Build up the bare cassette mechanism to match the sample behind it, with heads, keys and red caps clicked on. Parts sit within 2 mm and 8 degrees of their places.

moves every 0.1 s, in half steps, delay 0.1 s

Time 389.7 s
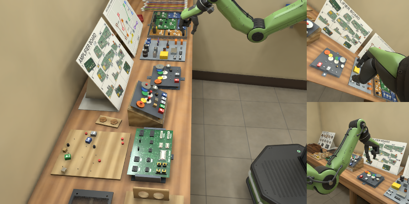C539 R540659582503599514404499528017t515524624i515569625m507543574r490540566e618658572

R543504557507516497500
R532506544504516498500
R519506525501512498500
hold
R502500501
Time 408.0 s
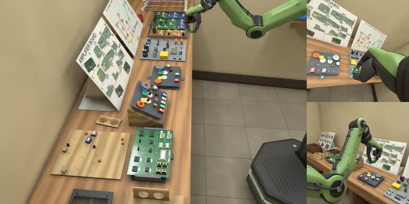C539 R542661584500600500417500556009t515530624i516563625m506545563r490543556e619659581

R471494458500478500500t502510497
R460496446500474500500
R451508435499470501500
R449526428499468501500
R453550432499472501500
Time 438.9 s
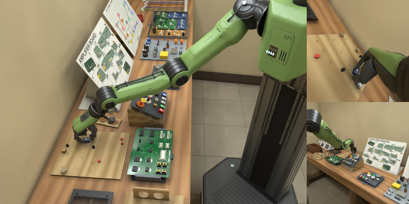C539 R425714456496599513404500471015t515525624i515568625m507544574r490540566e516658488

Rt500504500i500497500
Ri500497500
Rt500504500i500497500
Rt500503500i500497500
Rt500503500i500496500
Rt500502499i500498499
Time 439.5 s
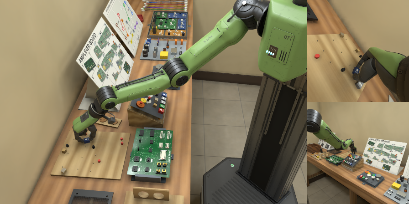C539 R425714456496599513404500471009t515530624i515565625m507544574r490540566e516658488

Rt500506498i501494498m500500498r500500498
Rt500509497i501492497m500500497r500500497
hold
Rt501508498i501492498m500500497r500500497
Rm500500497r500500497
Rm500500497
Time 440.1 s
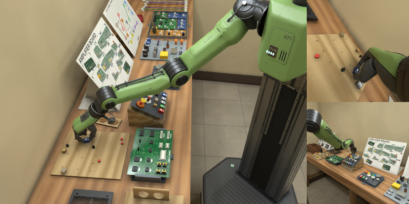C539 R425714456496599513404500471008t515531624i515564625m507544570r490540562e516658488

Rm500500497r500500497
R500498500
R500494500m500500497r500501497
R500488500
R502480499m500500497r500501498
R501468497500502500500
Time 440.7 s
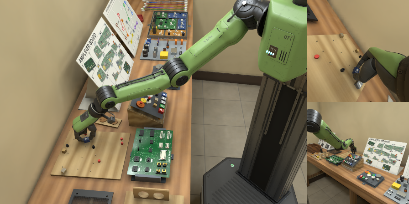C539 R425712456496599513404500472008t515531624i515563625m507544566r490541558e517658488

R501456497
R503438497500504500500m500501498r500501499
R504420494
R508406493
R509398490500502500500
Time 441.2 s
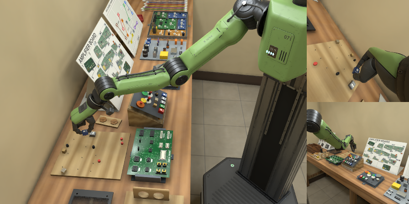C539 R426697455496599513404500474008t515531624i515563625m507545563r490542556e516657489

R511396488
R512394485499498498500
R517396481501496497500
R522402477502492499500
R533418467500488500500
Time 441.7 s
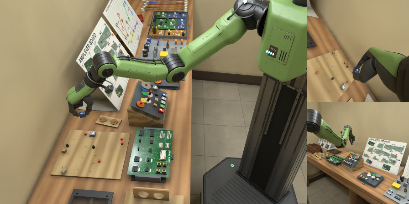C539 R429670451496599513404500473008t515531624i515563625m507545562r490542556e512651485

R540438458500486500500
R543472455499486498500
R537498459500486500500
R523510475
R507504491500496500500
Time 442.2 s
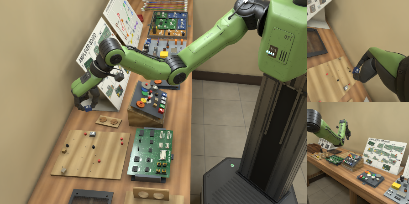C539 R438661442494599513408500461008t515531624i515563625m507545562r490542556e514652480

hold
R500500500
B499500499
B494500495
B485500487
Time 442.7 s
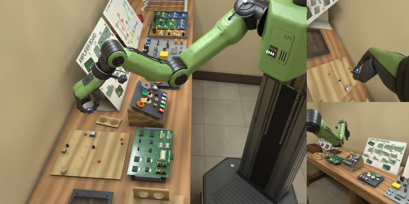C539 R439661442494599513408500461008t515531624i515563625m507545562r490542556e515652482

B474500479
B462500474
B452501468
R505496502 B444501459
B438501452
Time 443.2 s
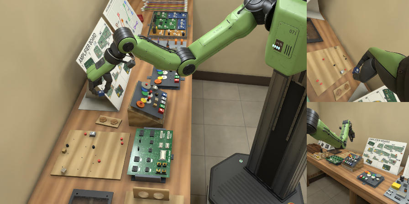C539 R450661475496599514404500473008t515531624i515563625m507545562r490542556e533652507

B434501447
B431502441
R503498501 B430502438
B431502438
R500498500500500500500 B434502440
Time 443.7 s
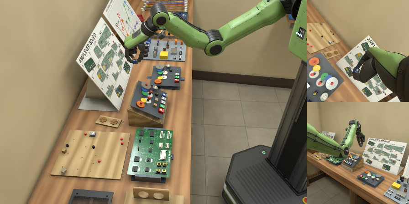C539 R479661524499599514400500491008t515531624i515563625m507545562r490542556e563652537

R499500498 B439502443
B445501448
B454501456
R497502497 B463500464
B474500474
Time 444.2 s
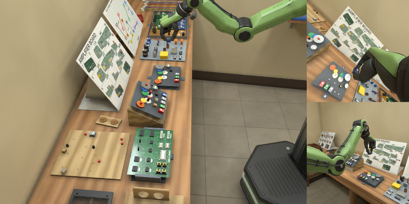C539 R516661566501599514401500510008t515531624i515563625m507545562r490542556e600652563

R495502496 B485500485
R495502496
hold
hold
hold
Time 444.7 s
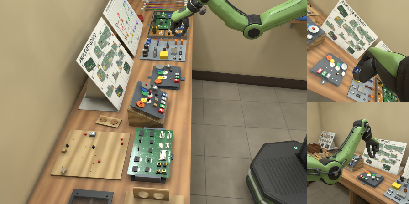C539 R525661574502599514401500515008t515531624i515563625m507545562r490542556e610652568

hold
hold
hold
hold
R500508503
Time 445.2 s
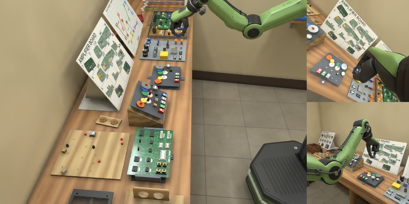C539 R525661575502599514401500515008t515531624i515563625m507545562r490542556e610652568

R501518506500502500500
R501544506
R500566503
R502586501
R500592500
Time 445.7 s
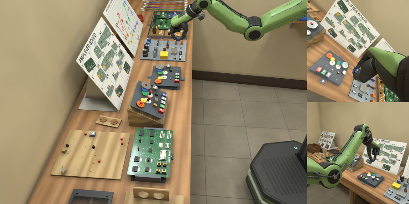C539 R525669576502599514401500516008t515531624i515563625m507545562r490542556e612656569

R500594500
R500590500500498500500
R502578501
R502564501
R500546500
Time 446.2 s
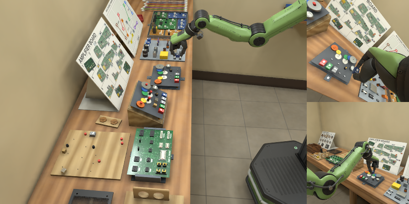C539 R525693576502599514401500515008t515531624i515563625m507545562r490542556e620664568

R500534500500498500500
R500516500
hold
hold
hold
hold
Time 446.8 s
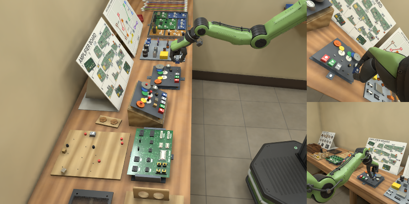C539 R525699576502599514401500514008t515531624i515563625m507545562r490542556e620665568

R503510497
R504520495
R504532495500498500500
R501536498
R501534498500498500500
R500522500
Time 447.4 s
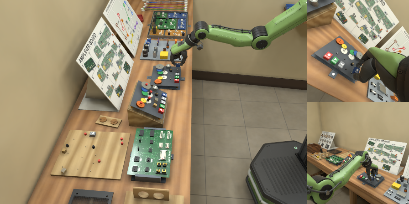C539 R526706576502599514401500513008t515531624i515563625m507545562r490542556e622667567

R501512498
hold
hold
hold
R499502502
R499504502
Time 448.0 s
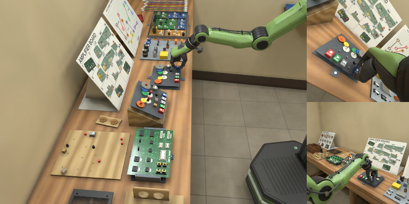C539 R526708576502599514401500513008t515531624i515563625m507545562r490542556e622667567

R500506500
R500508500
R500508500
hold
R501502498
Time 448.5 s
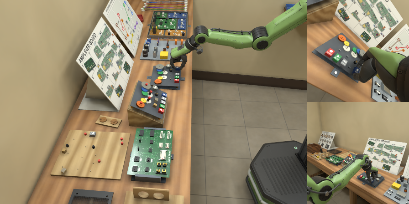C539 R526710576502599514401500513008t515531624i515564625m507545562r490542556e622667567

hold
hold
R500500500
Rt501506499i501494499r500501500
Rt500502500i500498500r500501500
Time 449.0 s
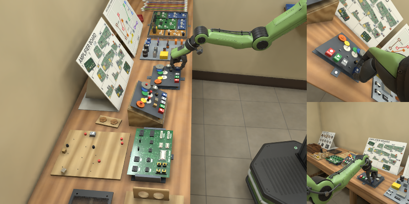C539 R526710576502599514401500513008t515531624i515564625m507545562r490542556e622667567

R500502500t500499500i500501500r500499500
Rr500499500
R500500500
R500494500
R500486500
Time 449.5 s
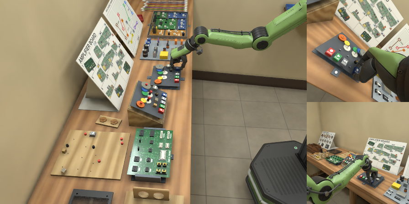C539 R526710576502599514401500513011t515530624i515565625m507545562r490542556e622667567

R500482500
R500482500t500503500i500501500m499499512r500498510
R501490498
R500494500t500503500
Rt500503500
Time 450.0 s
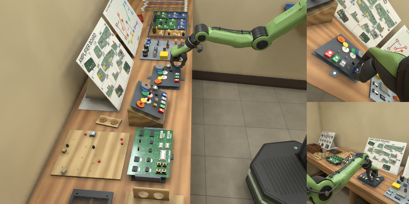C539 R526707576502599514401500513009t515531624i515567625m506543573r490540565e622667567

Rt500501500i500497500
R498500499t500506498i501491498m500500498r500500498
R496500499t501511496i502486496m500500497r500500497
R496502499t501512496i502487496m500500497
R498504499t501513496i501487496m500500497r500500497
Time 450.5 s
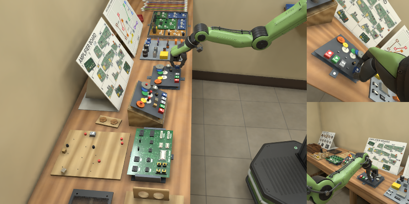C539 R525707576502599514401500513007t515533624i516565625m506544572r490540564e622666567

R501506498m500500497r500500497
R503506500m500500497
R502508501i502488497m500500497r500500497
R500510500
R501512498m500500497r500501497
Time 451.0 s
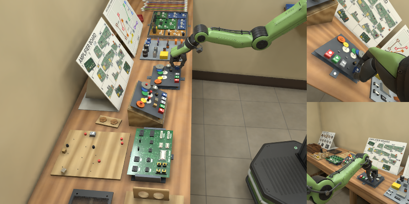C539 R526708576502599514401500513007t515533624i515565625m506544568r490540560e622667567

R501510498
R503512500500498500500m500500497r500501498
R503516500
hold
Rm500501499r500502499
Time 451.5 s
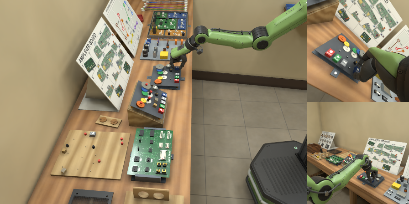C539 R526710576501599514401499512006t514533623i515565625m506544564r490541557e622667567

hold
hold
R503510500t503511497i502488497
R503506500t503510497i502489497
R503502500t503509498i502490497
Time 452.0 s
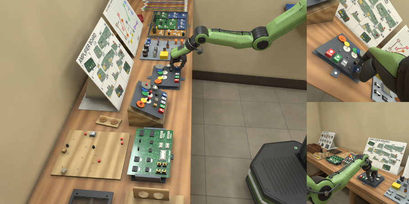C539 R526709576501599514401499512007t515533623i515565625m506545563r490543556e622667567

R503498500500500500500i501490497
R503496500t502508498
R503494500t501509498i501491498
hold
hold
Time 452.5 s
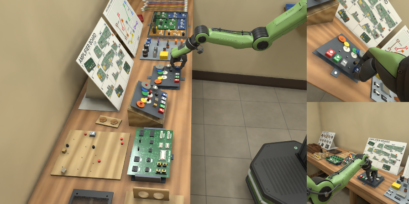C539 R526708575501599514401499512007t516533624i515565625m506545563r490543556e623668567

hold
R502502501
R502504501t500508497
R502506501498502499500
R502508501
R500508500500500500500t500508498
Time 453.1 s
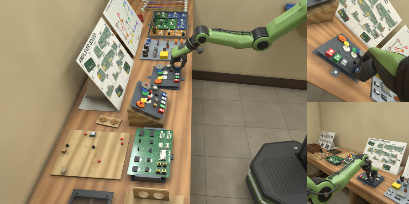C539 R526709576502599514401500513007t516533624i515565625m506545563r490543556e623668567

hold
R500502500
hold
hold
R500502500t501511496i502488496
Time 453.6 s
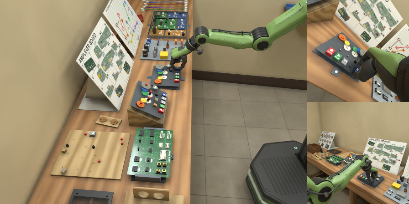C539 R526710576502599514401500512007t515533624i515565625m506545563r490543556e623668567

Rt500509497i501491497
Rt500503499i500497499
Rt500499500i500501500
Rt500498500i500502500
hold
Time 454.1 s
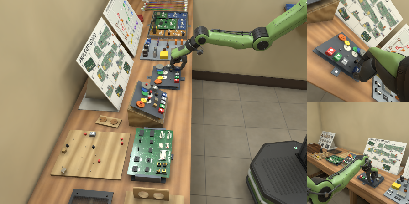C539 R526710576501599514401500512008t515532624i515566625m506545563r490543556e623668567

R500494500i500501500
R500486500
R500478500
R500478500500502500500t500502501i500498501m500499511r500497510
R500484500t500503501i500497501
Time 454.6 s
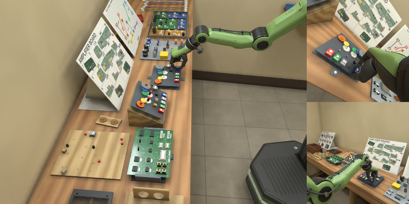C539 R526708576502599514401500513011t515531624i515568625m506545563r490543556e623667568

Ri500496500
Rt500501499i500497499m500500503r500500503
Rt500506498i501493498
R496502499t501512496i502488497m500500497r500500497
R494504498500498500500t501515495i502486496
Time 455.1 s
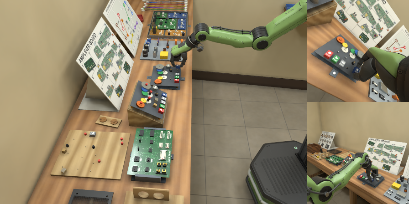C539 R526706576502599514401500513008t515532624i515565625m506544574r490540566e622667568

R496504499m500500497
R498504499m500500497r500500497
R500504500m500500497
R500506500i502486496m500500497r500500497
R500508500
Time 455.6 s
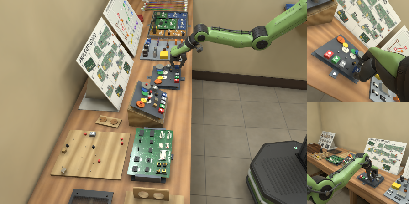C539 R525707576502599514401500512006t515533624i515565625m507544569r490540561e622667567

R501510498m500500497r500501497
R503512500
R503512500
R503512500m500500497r500501498
R503516500
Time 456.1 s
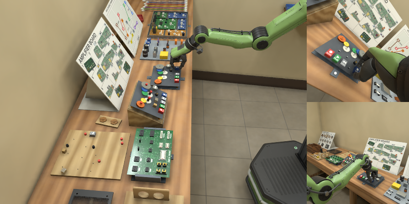C539 R526709576501599514401499512006t515533624i516565625m507544565r490541557e622667567

hold
hold
hold
R503510500t503512497i502487496m500501500r500501500
R504506501t503511497i502488496
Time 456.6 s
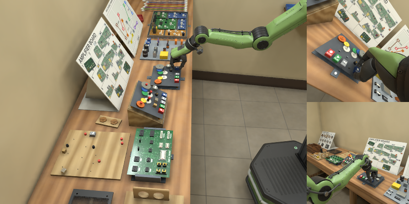C539 R526709576501599514401499512006t514533624i515565625m507544563r490542556e622667567

R503502500t503510498i501489497
R503498500
R503496500t502509497
R503494500i502489497
Rt500510497
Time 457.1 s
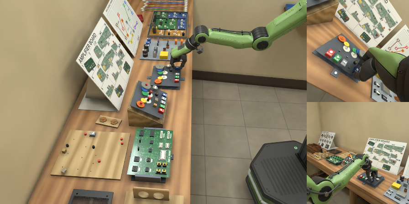C539 R526709575502599514401500512007t516533624i515565625m507545563r490543556e623668567

hold
hold
R500502500
R500504500t501510497i501490497
R500506500
